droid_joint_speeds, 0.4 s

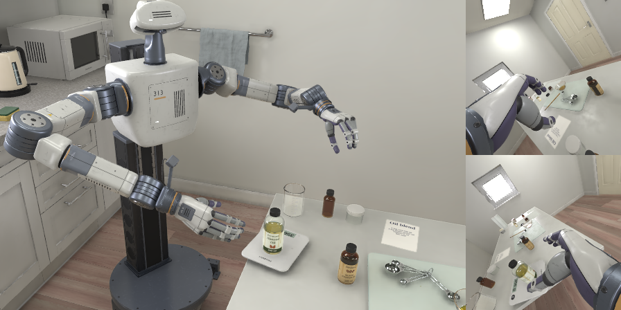R joints 101 58 -125 106 -46 -8 -149, 609 -144 196, 15 89 -42, 99 -17 0, 96, tips 15 -12 123, 21 104 125, 4 107 125, -13 107 122, -28 102 103. L joints 40 65 -29 111 48 -41 28, 633 313 270, 56 -14 -82, -79 21 -57, 60, tips 15 -9 124, 23 -84 125, 6 -85 125, -10 -40 66, -22 -39 60. Torso joints 638. Base. Camera 1339 -783 844, -67 60 -44, 66 75 2

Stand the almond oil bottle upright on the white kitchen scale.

[0.01, 0.03, 0.01, 0.01, -0.01, 0.03, 0.00, 0.00, 0.000, 0.000, 0.000, 0.000, 0.000, 0.000, 0.000, 0.000, 0.000, 0.000, 0.000, 0.000, 0.000, 0.000, 0.000, 0.00, 0.00, 0.00, 0.00, 0.00, 0.00, 0.00, 0.37, 0.000, 0.000, 0.000, 0.000, 0.000, 0.000, 0.000, 0.000, 0.000, 0.000, 0.000, 0.000, 0.000, 0.000, 0.000, 0.000, 0.000, 0.000, 0.000]
